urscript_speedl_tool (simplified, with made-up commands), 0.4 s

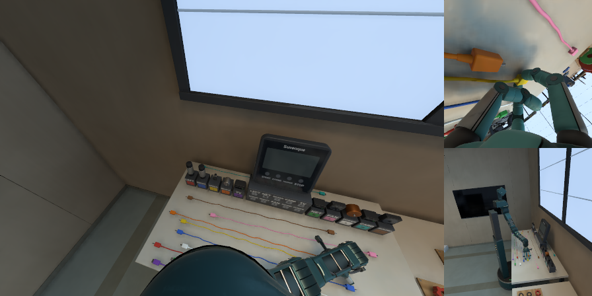R 524 837 78, 60 79 -15, 76 -62 -20, 25, tips 0 29 107, 14 8 150, -15 8 150. Base. Head -8 45. Camera 848, 0 71 70, 100 0 0

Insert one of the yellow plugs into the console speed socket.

speedl(in_tool([0.032, -0.024, -0.164, -0.01, 0.31, -0.39]), a=5)
rq_move(237)
set_thumb([0.000, 0.000, 0.000])
set_index([0.000, 0.000, 0.000])
set_middle([0.000, 0.000, 0.000])
set_base([0.000, 0.000, 0.000])
set_head([0.00, 0.00])
